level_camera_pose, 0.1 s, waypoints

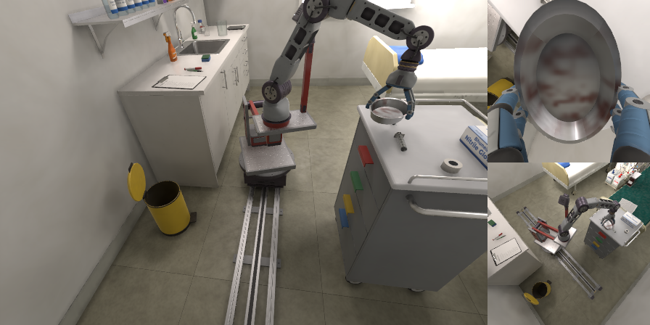R 543 476 828, -15 98 -15, 74 2 -67, 126, tips 18 -74 145, 18 73 146, -18 72 147, -18 -72 146. Base. Camera 1493, -5 65 76, 100 7 0
R636619457485598485574502433126t500500500i500500500m500500500r500500500 B500500500

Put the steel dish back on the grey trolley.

R662620460490598482592501460116t499504502i499487504m500473506r500532506 B501500500
